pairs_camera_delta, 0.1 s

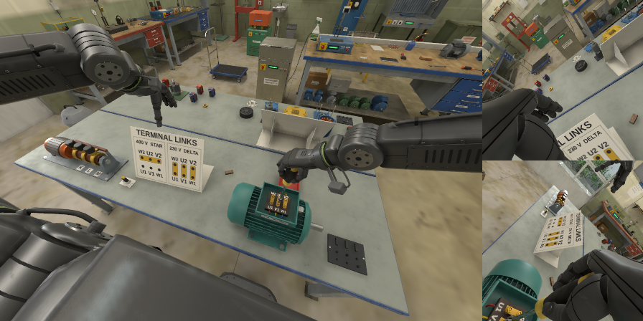R 139 47 467, 2 59 81, -86 -41 31, 18, tips 18 23 104, 19 52 105, 2 56 106, -10 48 101, -23 50 92. L -219 -140 475, 0 64 76, -12 76 -64, 81, tips 13 10 103, 18 -89 104, 3 -90 105, -11 -90 102, -24 -88 86. Base. Camera 801, 0 -64 -77

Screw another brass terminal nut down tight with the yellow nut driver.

R: position x=+5 y=+1 z=+0 rotation rx=+0.0 ry=-14.5 rz=-17.3 grip=-15 thumb thumb_x=-2 thumb_y=+26 thumb_z=-10 index index_x=-1 index_y=-13 index_z=-5 middle middle_x=+2 middle_y=-14 middle_z=-6 ring ring_x=+0 ring_y=-2 ring_z=-1 | L: position x=+2 y=+0 z=+0 rotation rx=+0.0 ry=-0.1 rz=+0.1 | base forward=+0 left=+0 turn_left=+0.0
